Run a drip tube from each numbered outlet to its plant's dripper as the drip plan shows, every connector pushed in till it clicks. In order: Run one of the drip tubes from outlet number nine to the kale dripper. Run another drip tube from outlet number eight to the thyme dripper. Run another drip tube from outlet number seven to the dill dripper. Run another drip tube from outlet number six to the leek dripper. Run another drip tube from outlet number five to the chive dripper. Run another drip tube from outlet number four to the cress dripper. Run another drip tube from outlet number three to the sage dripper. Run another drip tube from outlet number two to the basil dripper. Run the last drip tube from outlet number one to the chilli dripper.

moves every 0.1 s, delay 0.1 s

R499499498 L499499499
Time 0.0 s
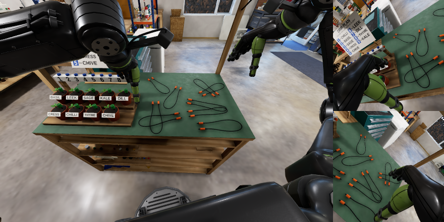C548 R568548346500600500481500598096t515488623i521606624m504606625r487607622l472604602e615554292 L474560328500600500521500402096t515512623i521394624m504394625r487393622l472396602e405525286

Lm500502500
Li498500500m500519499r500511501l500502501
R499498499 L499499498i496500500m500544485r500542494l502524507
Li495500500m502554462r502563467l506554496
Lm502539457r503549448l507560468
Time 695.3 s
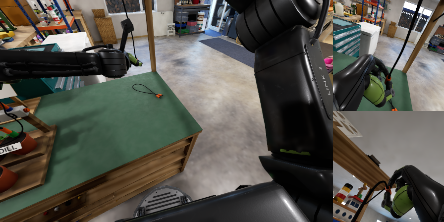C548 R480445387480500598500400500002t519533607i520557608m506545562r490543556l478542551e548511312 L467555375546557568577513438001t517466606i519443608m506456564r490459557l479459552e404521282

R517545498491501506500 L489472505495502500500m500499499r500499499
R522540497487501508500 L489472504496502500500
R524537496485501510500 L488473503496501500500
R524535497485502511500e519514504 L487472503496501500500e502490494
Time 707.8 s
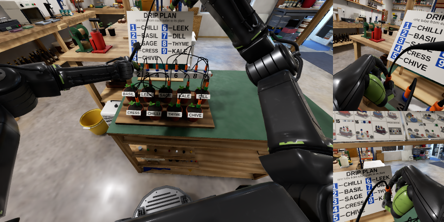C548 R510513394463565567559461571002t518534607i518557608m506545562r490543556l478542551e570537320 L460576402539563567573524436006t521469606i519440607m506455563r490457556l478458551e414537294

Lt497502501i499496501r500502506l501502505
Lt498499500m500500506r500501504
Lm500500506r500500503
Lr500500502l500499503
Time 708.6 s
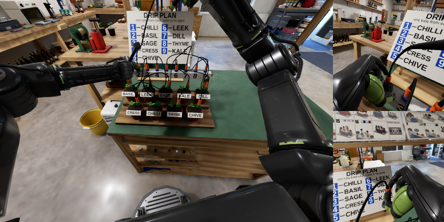C548 R510513394463565567559461571002t518534607i518557608m506545562r490543556l478542551e570537320 L460576401539563567573524436011t518471606i518434608m506456574r490460564l478460558e414537294

L485500481l501500501
L478487473
L474474469e469480475
L474468469e472477473
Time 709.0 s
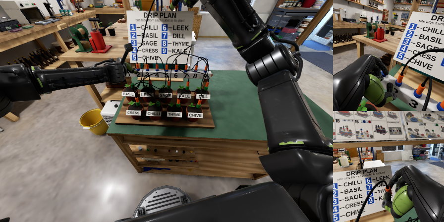C548 R510513393463565567559461571002t518534607i518557608m506545562r490543556l478542551e570537320 L453574393538564567573524436011t517471606i518434608m506456574r490460566l479460559e406535289

L473468469498498499500e474479471
L471472468497495498500e476482471
L469475467496494497500e477485470
L468477467495492496500e479487469
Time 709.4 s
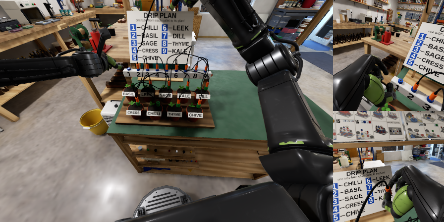C548 R510513394463565567559461571002t518534607i518557608m506545562r490543556l478542551e570537320 L440561379536564567577520439011t517471606i518434608m506456574r490460566l479460559e394526276

L467479467494491496500e481490469
L467479466494491496500e482492469
L467479466494492495500e483493468
L466479467494491495500
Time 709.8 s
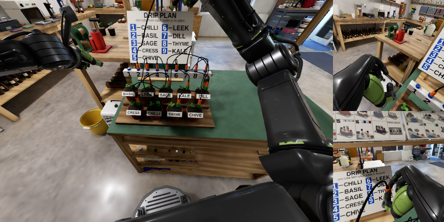C548 R510513394463565567559461571002t518534607i518557608m506545562r490543556l478542551e570537320 L426553365532567567585510448011t517471606i518434608m506456574r490460566l479460559e384521262

L466479467494491496500
L467479467494491496500
L475484474495493497500
L489492487
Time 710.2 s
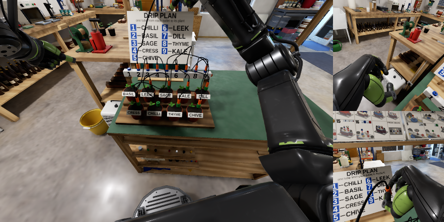C548 R510513394463565567559461571002t518534607i518557608m506545562r490543556l478542551e571537320 L411544351528571565592500460011t517471606i518434608m506456574r490460566l479460559e378521249

hold
hold
hold
hold
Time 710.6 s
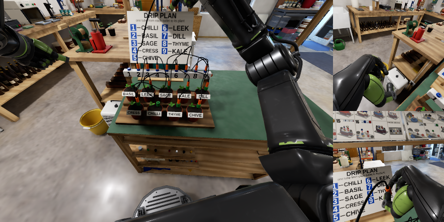C548 R510513394463565567559461571002t518534607i518557608m506545562r490543556l478542551e570537320 L409544350528571564592500461011t517471606i518434608m506456574r490460566l479460559e376521246

L501498498
L501497498
hold
hold
